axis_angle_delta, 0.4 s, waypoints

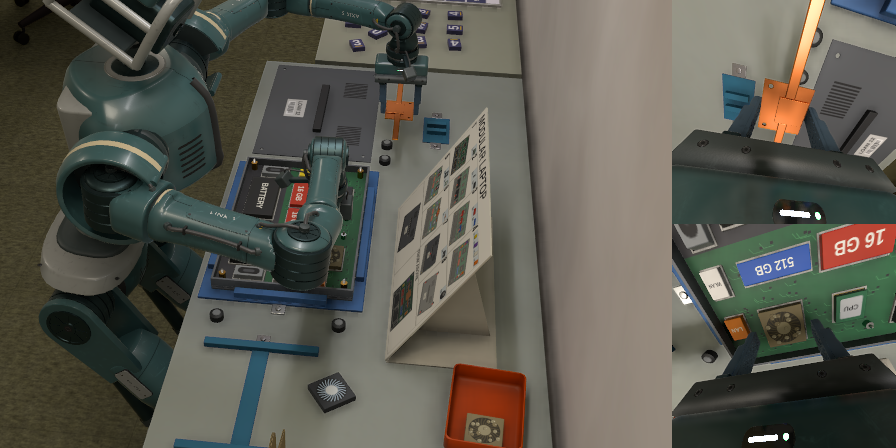R 354 2 46, 0 0 -100, -2 100 0, 72. L 457 442 80, 2 -1 -100, -100 -2 -2, 61. Base. Camera 517 -1331 1220, -8 76 -64, 99 12 2

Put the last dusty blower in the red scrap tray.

right position: -0.1 0.0 -1.7; rotation: -0.97 -0.26 -0.01 0.9; gripper: 7.3
left position: 0.1 0.0 0.0; gripper: 5.1
base: -0.1 0.0 0.0
